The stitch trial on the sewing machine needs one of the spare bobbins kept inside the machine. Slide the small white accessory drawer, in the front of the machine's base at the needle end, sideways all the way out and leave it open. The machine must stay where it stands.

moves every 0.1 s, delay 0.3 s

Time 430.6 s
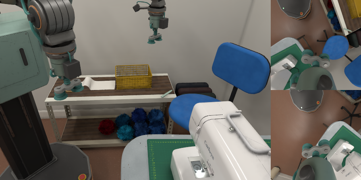C533 R458575360500600500566500575040e386502348 L518574455499600501566500575040e450494435

hold
L501504497497498501500
L504510492491496503500
L508518486487495504500
L512524481484493505500
L513528478483493505500
L513530476483493505500
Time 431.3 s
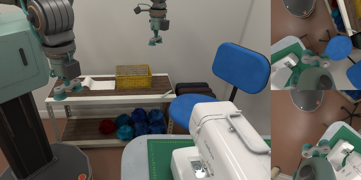C533 R458575360500600500566500575040e386502348 L520578452496599490562510578040e455493442

L513531474483492505500
L513531474483492505500
L514531474483493505500
L514531475483493505500
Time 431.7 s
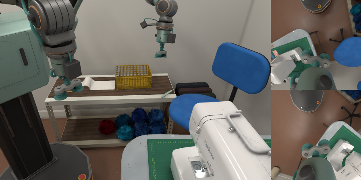C533 R458575360500600500566500575040e386502348 L526591442491594466552534579040e468499454

L514531475483492504500
L513531474483492504500
L513531473483492505500
L513531474483492505500
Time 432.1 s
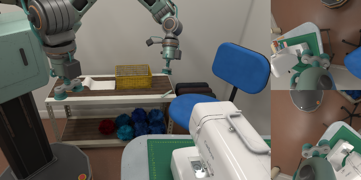C533 R458575360500600500566500575040e386502348 L532604431489582444540555573040e482510464

L513531474483492505500
L513531474483492504500
L513530473483492504500
L512530473483492505500
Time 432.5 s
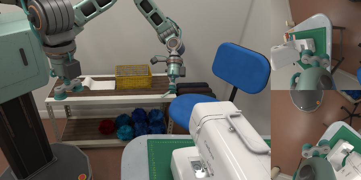C533 R458575360500600500566500575040e386502348 L537617419490565425528574561040e494527472

L512530473482492505500
L512530472482492505500
L511528473483492505500
L510526474483492505500
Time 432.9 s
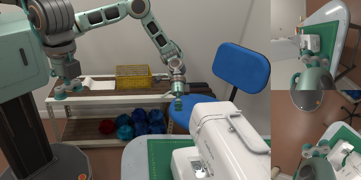C533 R458575360500600500566500575040e386502348 L542630407495544410516589543040e503550476

L508522476483492504500
L505519479483492504500
L503515482485493504500
L501511486489495504500
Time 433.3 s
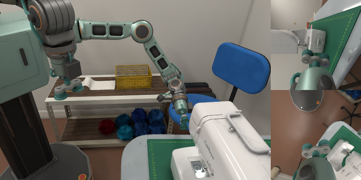C533 R458575360500600500566500575040e386502348 L547641396503522402506597522040e505576473

L500507491493497502500
L500503496
L499501498
hold
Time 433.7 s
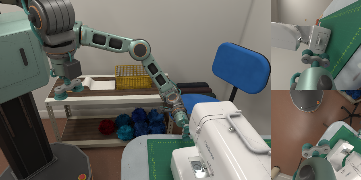C533 R458575360500600500566500575040e386502348 L548645390510506401499600506040e502591469

hold
L500500498500500500460
L500501491
L499503482
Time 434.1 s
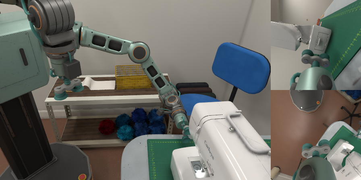C533 R458575360500600500566500575040e386502348 L548646390510505401500600505040e502592469

L499504478
L499504477
L500502478
L501501478
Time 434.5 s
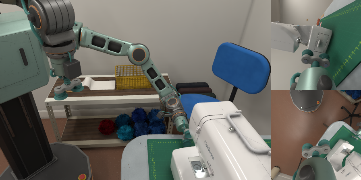C533 R458575360500600500566500575040e386502348 L548647383510505401500600505000e501594465

L501500482
L501499486
L501499488
L501500490
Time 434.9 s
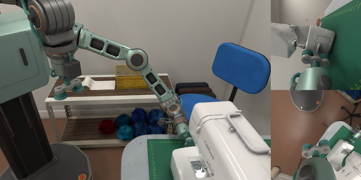C533 R458575360500600500566500575040e386502348 L548647375510505401500600505000e500598459

L500499494
L500498497
L500497499
L499496499
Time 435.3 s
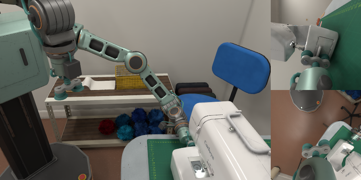C533 R458575360500600500566500575040e386502348 L549647371510505401500600505000e499599456

L499496499
L500496498
hold
hold
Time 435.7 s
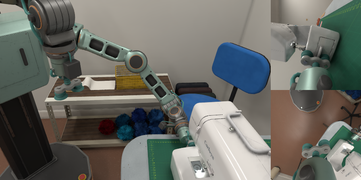C533 R458575360500600500566500575040e386502348 L549646371510505401500600505000e500597456

L500499502
L499500505
L499500509
L498500514
L497500522
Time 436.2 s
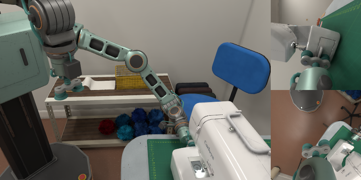C533 R458575359500600500566500575040e386502348 L549646371510505401500600505000e500597457

L497500530
L496500534
L497500528
L498500522
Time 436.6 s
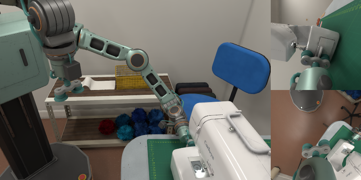C533 R458575360500600500566500575040e386502348 L548646378511506401500600506000e501594461

R499500497 L498500520
L498500518
L498500516
L499500512
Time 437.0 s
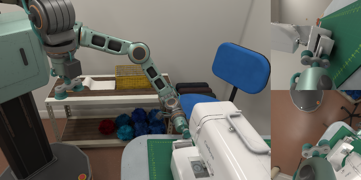C533 R458575360500600500566500575040e386502348 L547646387511506401500600506000e502591468

R500500499 L499500508e499504510
L500500505
L500500506
hold
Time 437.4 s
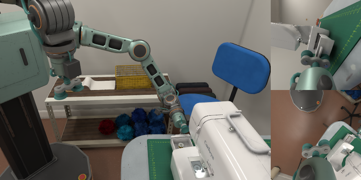C533 R458575360500600500566500575040e386502348 L547646392511506401500600506000e502590472

hold
L499500508499500500530
L499500511
L499500516
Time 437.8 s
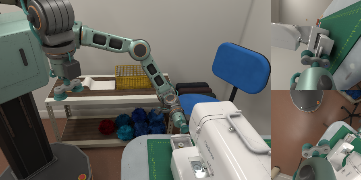C533 R458575359500600500566500575040e386502348 L547646392510506401500600506000e502591472

L498499522e499501516
L497495521e499496520
L498489516e500489520
L498479513
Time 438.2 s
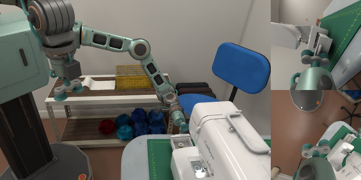C533 R458575360500600500566500575040e386502348 L546646398511505401500600505040e502590476

L498469511
L498463509
L499463507
L500469506
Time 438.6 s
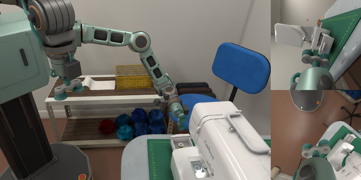C533 R458575359500600500566500575040e386502348 L545638404510505401500600505040e503582485

L500477503
L500488501
hold
hold
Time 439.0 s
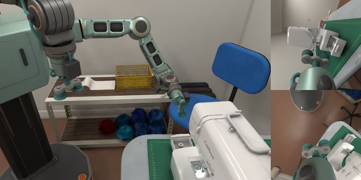C533 R458575360500600500566500575040e386502348 L545625406510505401500600505040e502570491

hold
hold
hold
hold
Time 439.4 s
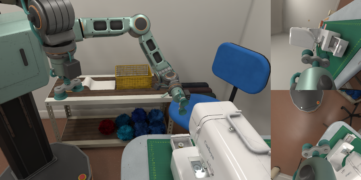C533 R458575360500600500566500575040e386502348 L545624406510505401500600505040e502569492

hold
hold
hold
hold
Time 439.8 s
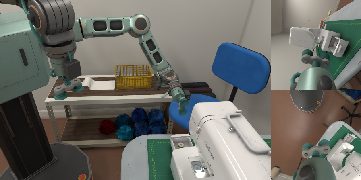C533 R458575360500600500566500575040e386502348 L545624406510505401500600505040e502569492

hold
hold
hold
hold
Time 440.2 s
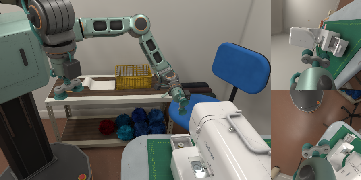C533 R458575360500600500566500575040e386502348 L545624406510505401500600505040e502569492

done
